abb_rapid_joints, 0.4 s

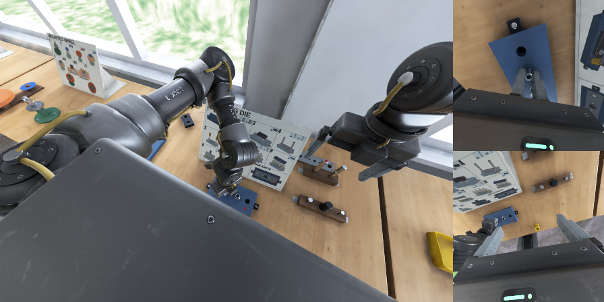R joints 124 19 -94 131 -74 29 -155, 370 -113 363, 0 0 -100, 0 -100 0, 110. L joints 86 4 -128 134 -63 -29 99, 279 124 48, 0 0 -100, 91 -42 0, 15. Torso joints 874. Base. Camera 110 32 675, 46 25 -85, 48 -88 0
T_ROB_R: MoveAbsJ [123.7,19.2,-93.6,131.0,-73.7,28.7,-155.0], vmax, fine, tool0;
T_ROB_R: g_MoveTo 110.0;
T_ROB_L: MoveAbsJ [85.5,3.8,-128.0,133.8,-63.5,-28.9,99.5], vmax, fine, tool0;
T_ROB_L: g_MoveTo 14.9;
Set_torso [874.0];
Set_base [0.0,0.0,0.0];

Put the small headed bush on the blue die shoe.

T_ROB_R: MoveAbsJ [123.7,19.1,-93.7,130.9,-73.7,28.7,-155.0], vmax, fine, tool0;
T_ROB_L: MoveAbsJ [84.9,4.0,-128.3,133.3,-63.4,-29.5,98.8], vmax, fine, tool0;
T_ROB_L: g_MoveTo 0.0;
